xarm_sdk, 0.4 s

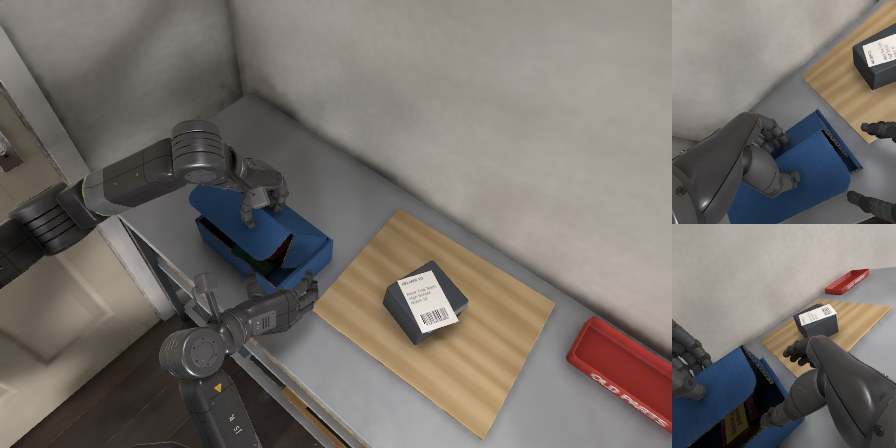R 561 -11 143, 66 54 -52, 64 -77 0, 90, tips 15 -6 125, 21 99 125, 4 99 125, -13 100 121, -28 99 105. L 612 79 203, -12 0 -99, -99 2 12, 42, tips 15 -19 124, 21 -76 125, 4 -75 125, -12 -75 121, -28 -77 110. Base. Camera 311 -314 856, 46 35 -81, 65 -76 4
right.set_servo_cartesian([560.6, -10.9, 143.5, -179.7, -58.7, 39.2])
right.set_gripper_position(796)
right.move_thumb(15.2, -5.6, 124.7)
right.move_index(21.0, 99.1, 125.4)
right.move_middle(3.9, 99.4, 125.2)
right.move_ring(-12.5, 99.8, 121.3)
right.move_little(-28.0, 99.5, 104.9)
left.set_servo_cartesian([612.0, 78.5, 203.3, 173.2, -0.3, -90.9])
left.set_gripper_position(369)
left.move_thumb(15.0, -18.9, 123.9)
left.move_index(21.2, -75.6, 125.1)
left.move_middle(4.3, -75.4, 124.8)
left.move_ring(-12.2, -75.4, 121.3)
left.move_little(-28.0, -77.3, 109.7)
base.move(0.0, 0.0, 0.0)

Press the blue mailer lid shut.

right.set_servo_cartesian([569.5, -47.1, 151.0, -189.9, -54.4, 58.5])
right.set_gripper_position(798)
right.move_thumb(15.1, -5.4, 124.8)
right.move_index(21.0, 98.8, 125.4)
right.move_middle(3.9, 99.6, 125.2)
right.move_ring(-12.5, 99.9, 121.2)
right.move_little(-27.7, 99.1, 105.1)
left.set_servo_cartesian([612.5, 77.5, 202.6, 173.3, -0.2, -90.9])
left.set_gripper_position(341)
left.move_thumb(14.9, -21.6, 124.1)
left.move_index(21.3, -76.1, 124.9)
left.move_middle(4.3, -75.3, 124.7)
left.move_little(-28.0, -77.5, 109.7)
